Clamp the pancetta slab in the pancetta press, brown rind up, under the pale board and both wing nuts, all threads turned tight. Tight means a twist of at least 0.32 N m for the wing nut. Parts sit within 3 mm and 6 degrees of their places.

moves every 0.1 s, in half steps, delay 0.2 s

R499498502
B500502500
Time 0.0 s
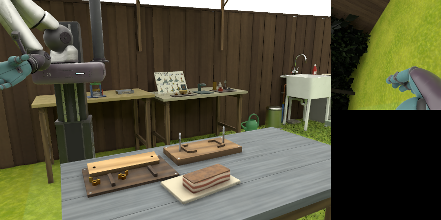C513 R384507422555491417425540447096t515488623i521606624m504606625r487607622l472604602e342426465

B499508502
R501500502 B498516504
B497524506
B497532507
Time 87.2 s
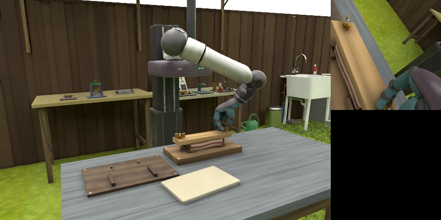C513 R556579498498600497412499548003t495539620i522551622m510564627r490543556l478542551e505490487

R506500517506484497500t516497503i501510502m497497498r500499504l501499504
R507502520506468497500t514488503i501515501m498504498r500497505l500499503
R507502520506460497500t513485503i501515500m498508498r500498506l501498506
R505496519504458497500t512485503i500510500m497509498r500500504l500500503
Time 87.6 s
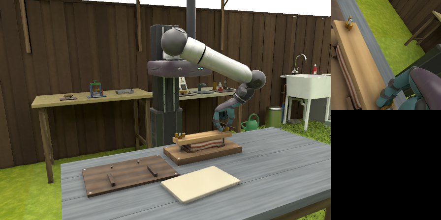C513 R556579499499600498409500542011t497536621i523559625m510564627r490542559l479541554e506489487

R502488517503458499500t515485504m497509500r500501503l500500502
R499474518502462501500t518490502m496508500r500500502l500500502
R497460517499470502500t508498500r500500502
R499448522495476502500t500502500m495502500
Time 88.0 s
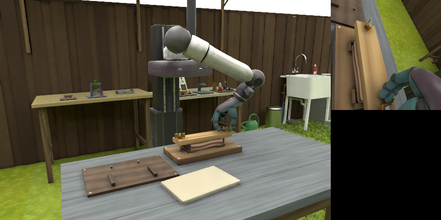C513 R557578499501600499401501516037t513520624i524572625m509572625r490541564l478540558e509485487

R501446530489474499500m498498500r500500501l500499501e529430502
R503454557487470499500t497502500m500497500e544438504
R506472584485468498500e557466504
R508490605485468498500t499501500
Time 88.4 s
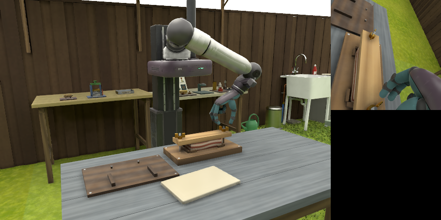C513 R558571503501600496400501501039t517520624i524572625m505576625r490540566l478539559e511479487

R508502614485466498500m501499500e602500513
R507508618487466499500e628496525
R507512618487466499500
R507512616487468499500
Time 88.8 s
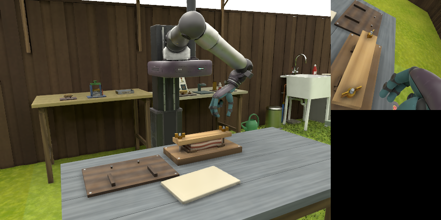C513 R559567519503599487402501481036t515521624i524572625m506573625r490540566l478539560e524475488

R505510610488470498500e637526558
R504508596489474499500e631510568
R502508574492480498500
R501506548494486499500
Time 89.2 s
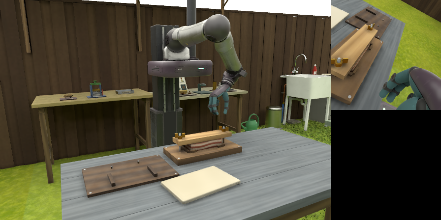C513 R561570539507598479408499462036t515521624i524572625m506573625r490540566l478539560e549477496

R500502525
hold
hold
hold
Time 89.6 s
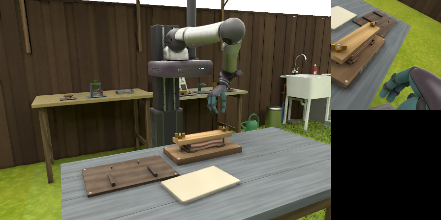C513 R562571550510596476412498452036t515521624i524572625m506573625r490540566l478539560e563479505

hold
hold
hold
hold
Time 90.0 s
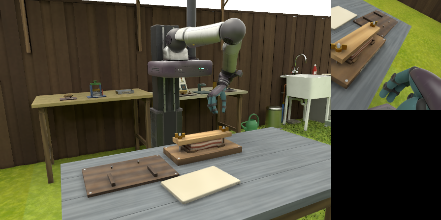C513 R562571550510597476412498452036t515521624i524572625m506573625r490540566l478539560e563479505

hold
hold
hold
hold
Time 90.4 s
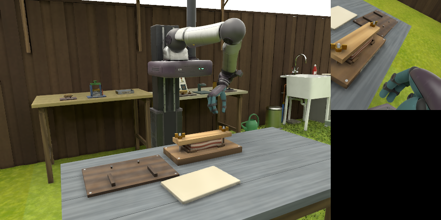C513 R562571550510597476412498452036t515521624i524572625m506573625r490540566l478539560e563479505

done
